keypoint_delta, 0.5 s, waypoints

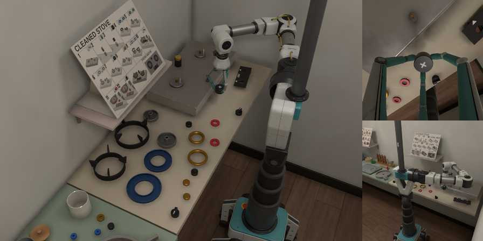R 199 1338 1592, 0 100 0, 99 0 -16, 43, tips 0 -25 198, 25 14 199, -25 16 199. Base. Camera 1434, 0 70 71, 100 0 0

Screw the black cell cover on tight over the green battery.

R369433641514500498486500503t500518495i476486492m525485491 B500500500
